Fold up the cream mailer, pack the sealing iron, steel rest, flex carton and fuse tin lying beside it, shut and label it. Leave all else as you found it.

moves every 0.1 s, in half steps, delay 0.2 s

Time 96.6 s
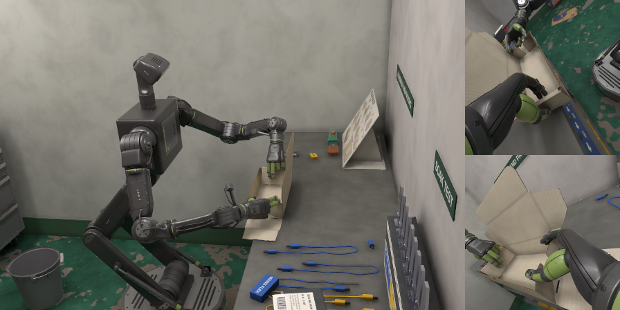C524 R509728659525534591597487478072t526505625i523591625m511595624r490541562l479539556e400728621 L524733729501600503522497597024t515472623i523433625m506433625r490459558l479459552e478707795

Rt489499500i500499500m495496501 L503502506t500491497i499507498m499506498
Rt490504500i500497500m495493501r500500499l500500499 L501502506t500492498i499507498r500499499
Rt490505500m495493500r500500497l500500498 L503502506
Li499508498m500506498
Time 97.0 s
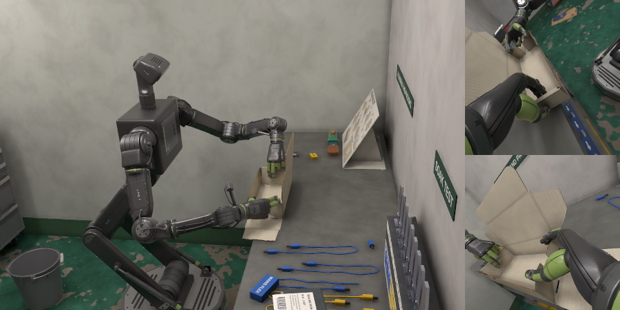C524 R509728659525534591597487478074t526505625i524592626m511596625r490541564l479540558e400728621 L525733730501600503522497597017t515468623i524435625m507435624r490458557l478458551e478706795

Rt490501500m495495500r500500497l501501498
Rt489498500i500501500l501501498
Rt489497500i500502500m496497501r500501498l500501498
Rt489496500r500501500l500499500 L502502504502500500500t501489497i499510497m500508498
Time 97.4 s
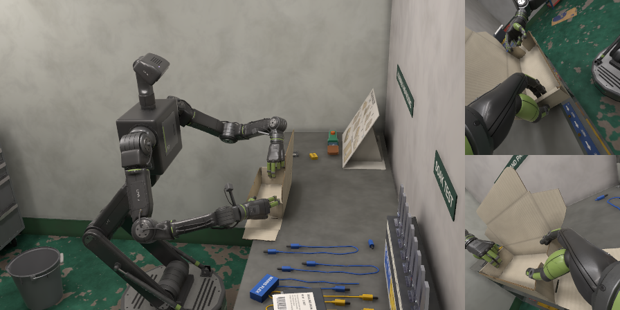C524 R509728658526534591597487478068t526508625i524589626m511594624r490541561l479540555e400729621 L525733731501600503522497597016t515467623i523435625m506435624r490457556l478458551e478706796

Ri500502500r500500502l500499501 L502504502508500499500t502477491i498516494m499514495r500500501l500500501
Rt489496500m495497501l500499502 L502504502514500497500i498517494
Rt489499500m495496501r500500502 L502504502516500497500t503475490i498518494m499516494
Rt490503500i500498500m495494501r499500500 L502506502514500497500t503473489r500500501
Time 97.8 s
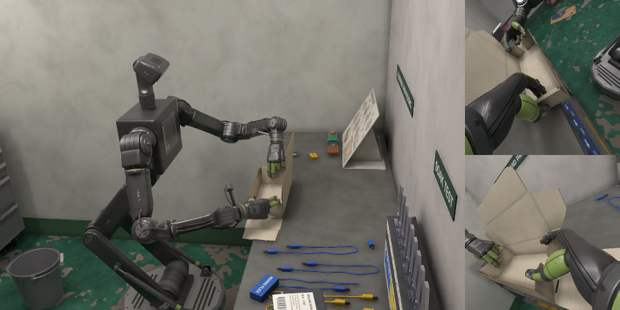C524 R509728659526534591597487478072t526506625i524591626m511595625r490541561l479540555e400729621 L525733731502600506522494597015t515466623i524436625m506435625r490457557l478458552e478706795

Rt490508499i500495500m495491500r499501498l501501498 L503504506502500500500t503472487i497517494m500516493
Rt491513499i499493500m495489500 L503500510490500503500t504470486
Rt490508500i500496500m495491500r500501497l501501498 L503498510482500506500t504469486i497517494m499516493
Rt490501500i500501500m495494500r500501497l500501498 L503496510480500506500t504469486i497518493m499517493
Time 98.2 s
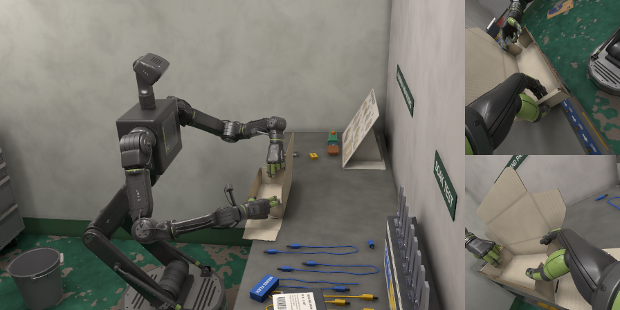C524 R509728658526534591597487478066t526510625i524588626m511594625r490541561l479540555e400729621 L524733730503600509522490597015t515467623i524437625m506436625r490458558l478458552e479705794

Rt490495500i500504500m495496501 L503492508480500506500t504468485i497521492m499518492r500500499
Rt490494500i500504500m496498501 L502490504480500504500t504469485i497522492m499519492
Rt490493500i500503500r500500501 L502492504478500504500t504469484i498521491m498518491
Rt490494500i500502500m495498501r500499502l501499501 L502492504480500506500t505467483i498518492m498515493
